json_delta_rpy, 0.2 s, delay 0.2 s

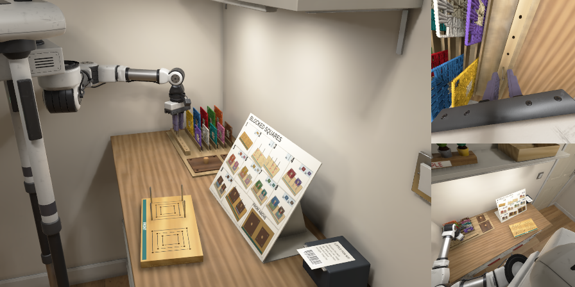R 731 143 75, 0 0 -100, -96 -27 0, 18. Base. Camera -34 -1385 702, 49 78 -38, 85 -53 0

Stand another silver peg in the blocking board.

{"arm": {"grip": 0.00}}
